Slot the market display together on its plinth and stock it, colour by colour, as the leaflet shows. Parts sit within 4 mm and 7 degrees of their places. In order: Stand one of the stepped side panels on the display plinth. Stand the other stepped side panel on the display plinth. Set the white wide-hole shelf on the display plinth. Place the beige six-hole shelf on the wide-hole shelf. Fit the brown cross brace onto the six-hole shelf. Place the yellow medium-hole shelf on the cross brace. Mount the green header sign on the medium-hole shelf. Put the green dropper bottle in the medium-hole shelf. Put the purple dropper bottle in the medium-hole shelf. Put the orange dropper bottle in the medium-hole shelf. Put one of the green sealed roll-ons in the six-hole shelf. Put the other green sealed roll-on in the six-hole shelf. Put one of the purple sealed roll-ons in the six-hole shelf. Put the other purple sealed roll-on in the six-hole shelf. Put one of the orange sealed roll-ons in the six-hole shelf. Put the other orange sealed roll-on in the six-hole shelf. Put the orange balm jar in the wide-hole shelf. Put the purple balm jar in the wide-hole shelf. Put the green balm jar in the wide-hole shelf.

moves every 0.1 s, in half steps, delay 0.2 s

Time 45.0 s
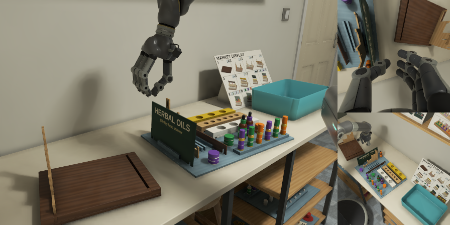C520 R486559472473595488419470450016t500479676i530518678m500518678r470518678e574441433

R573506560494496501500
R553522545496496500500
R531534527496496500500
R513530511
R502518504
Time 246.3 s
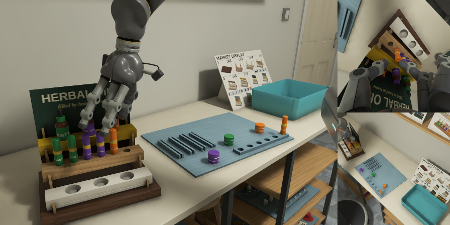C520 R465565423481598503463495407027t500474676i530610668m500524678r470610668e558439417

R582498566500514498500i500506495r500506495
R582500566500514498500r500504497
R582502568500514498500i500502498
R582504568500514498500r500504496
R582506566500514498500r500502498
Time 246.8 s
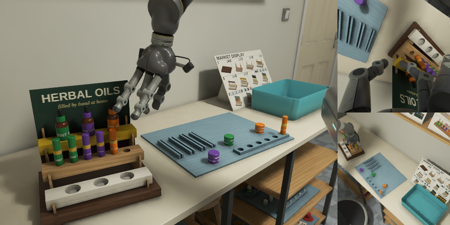C520 R489564442483598504450495414028t500473676i530624657m500525678r470622660e573433419

R582506566500514498500
R582506568500514500500r500503498
R584508565500514500500
R585508561500514498500r500502498
R583506561500514498500
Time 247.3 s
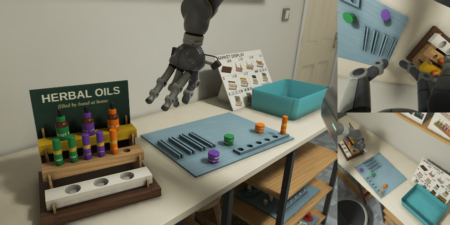C520 R512565461483598506438495421028t500473676i530624657m500525678r470624658e585430422

R585506559500514498500
R589508557500514498500
R590508555500514500500
R590506553502514500500
R594506550502514500500
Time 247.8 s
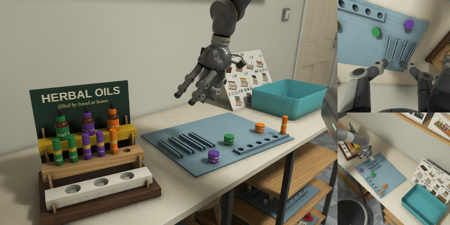C520 R536568478485599508428495430028t500473676i530624657m500525678r470625657e596429425

R595506544500514500500
R597508540500514498500
R598508536500514498500
R600508529500514500500
R601506525502514500500
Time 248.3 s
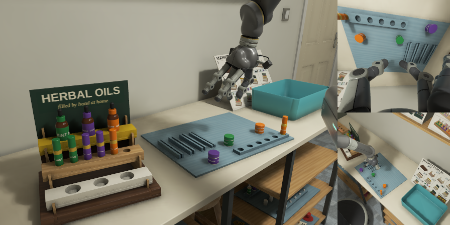C520 R559569490486599510421495439028t500473676i530624657m500525678r470625657e607429427

R603508519502514500500
R604510513500514500500
R604514511500514500500
R602520511500516500500
R596534510500516500500
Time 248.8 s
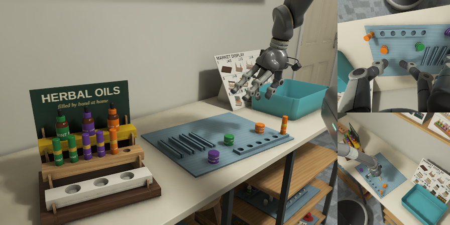C520 R588572496487598512413495450028t500473676i530624657m500525678r470625657e619429426

R583546509500516498500
R559550508502514498500
R531548505502510500500
R512534501
R504518500
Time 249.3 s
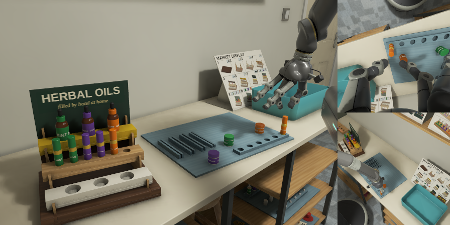C520 R612582499489598514407495464028t500473676i530624657m500525678r470625657e629435431

hold
hold
R498500500500502500500
hold
hold
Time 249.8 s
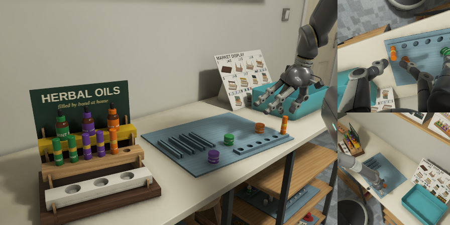C520 R613587499489598514406495465028t500473676i530624657m500525678r470625657e630437434

R500512498
R500524498
R500530500
R500528500
R500522498
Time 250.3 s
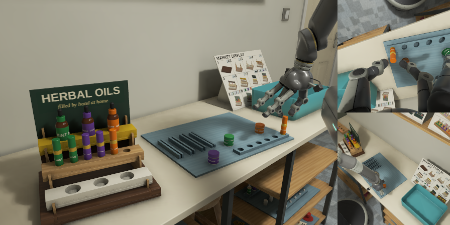C520 R613590499489598514406494466028t500473676i530624657m500525678r470625657e630439436

R500512500
hold
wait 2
Rt500505500m500495500
hold
Rt500505500
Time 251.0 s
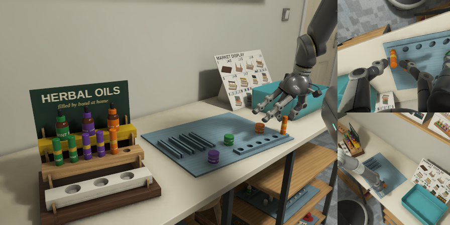C520 R613594499489598514406495466028t500473676i530624657m500525678r470625657e630441439

Rt500505500m500495500
Rt500505500m500495500
Rt500505500m500495500
Rt500502499m500496498r500499501
Rt500506497i500495504m500490495r500494505
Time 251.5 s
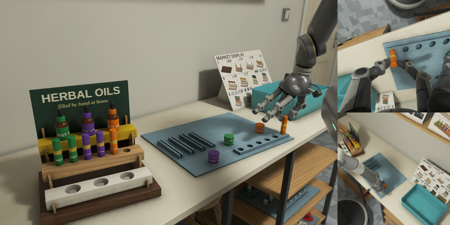C520 R613594499489598514406495466016t500480676i530624657m500519678r470625657e630441439

Rt500510496i500493506m500483493r500493506
Rt500511495i500492506m500483493r500493506
R500492500t500511496i500492506r500492506
R500478500i500492506r500492506
R496462498500496500500i500492505r500492506
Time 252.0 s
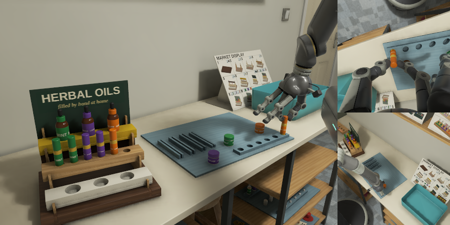C520 R613594499489598514406495466013t500481675i530617663m500517677r470618663e630441439

R488446497500492498500i500492505r500492505
R468440498500488498500i500492505r500492505
R437440495498484500500i500492505r500493504
R417448491498482500500i500492504r500492504
R404462490500482498500i500491504
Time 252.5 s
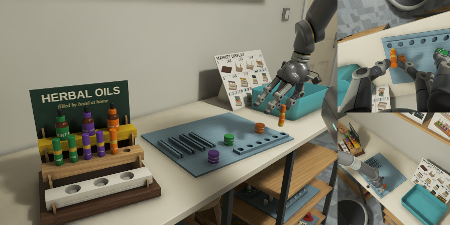C520 R608581498489598514409495459013t500481675i530606670m500517677r470606671e628435432

R398474491500484498500i500493504r500494503
R396482489498484500500r500494503
R396486487498484500500
R396488485500484500500
R397490479500484502500
